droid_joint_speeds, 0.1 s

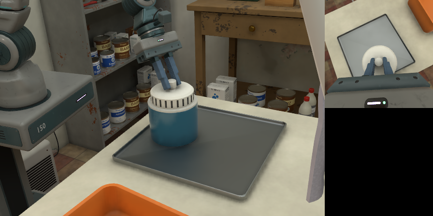R joints -15 13 0 127 127 -27 91, 524 41 155, 44 -25 -86, -51 -86 0, 23. Torso joints 443. Camera 855 -758 525, -37 81 -45, 92 38 -6

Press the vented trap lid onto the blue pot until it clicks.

[0.01, 0.05, 0.00, -0.03, 0.00, 0.01, -0.01, 0.59, 0.000]
